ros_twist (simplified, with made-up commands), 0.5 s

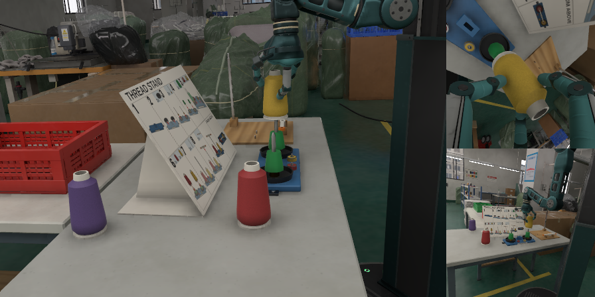R 293 -180 949, -14 -51 -85, -24 -81 53, 57, tips 0 -34 152, 33 19 152, -32 19 152. Base. Camera 941 764 1145, -43 -85 -30, -88 47 -6

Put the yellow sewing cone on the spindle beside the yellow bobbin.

twist: {linear: {x: -0.001, y: -0.001, z: -0.112}, angular: {x: 0.00, y: 0.00, z: 0.00}}
gripper: {position: 0.041}
thumb: {thumb_x: 0.000, thumb_y: 0.000, thumb_z: 0.000}
index: {index_x: 0.000, index_y: 0.000, index_z: 0.000}
middle: {middle_x: 0.000, middle_y: 0.000, middle_z: 0.000}
cmd_vel: {linear: {x: 0.000, y: 0.000}, angular: {z: 0.000}}
